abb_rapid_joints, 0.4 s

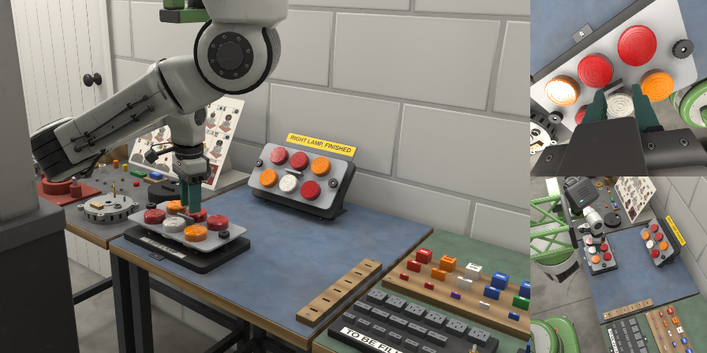R joints -120 61 96 107 -60 -93 32, 534 336 112, 1 0 -100, -34 -94 -1, 38. Torso joints 520. Base. Camera -261 -526 613, 73 58 -35, 63 -78 2
MoveAbsJ [-119.7,60.5,95.7,107.1,-60.0,-93.2,31.8], vmax, fine, tool0;
g_MoveTo 38.1;
Set_torso [519.8];
Set_base [0.0,0.0,0.0];

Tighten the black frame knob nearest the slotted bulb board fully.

MoveAbsJ [-122.0,53.5,99.1,119.4,-53.7,-100.1,5.5], vmax, fine, tool0;
Set_base [0.1,-0.1,0.0];
